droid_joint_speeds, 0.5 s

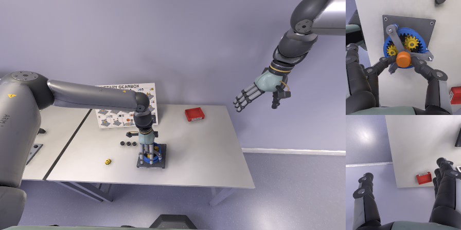R joints 141 42 -137 100 -76 34 47, 528 -326 396, 0 0 -100, 0 100 0, 126, tips 0 -75 145, 23 74 147, 0 74 147, -23 74 147. L joints 95 28 -116 103 -66 1 -16, 482 134 122, -4 0 -100, 100 -1 -4, 26, tips 0 23 144, 23 -91 138, 0 -20 146, -23 -92 138. Torso joints 872. Base. Camera 136 1 749, 68 2 -73, 2 -100 0

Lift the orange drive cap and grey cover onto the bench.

[-0.01, 0.00, 0.00, 0.01, 0.01, -0.01, 0.01, 0.00, 0.000, 0.000, 0.000, 0.000, 0.000, 0.000, 0.000, 0.000, 0.000, 0.000, 0.000, 0.000, 0.17, 0.05, 0.05, 0.11, -0.10, 0.13, 0.06, 0.91, 0.000, 0.004, 0.002, 0.000, 0.017, 0.009, 0.000, -0.006, 0.004, 0.000, 0.004, 0.003, 0.004, 0.000, 0.000, 0.000]
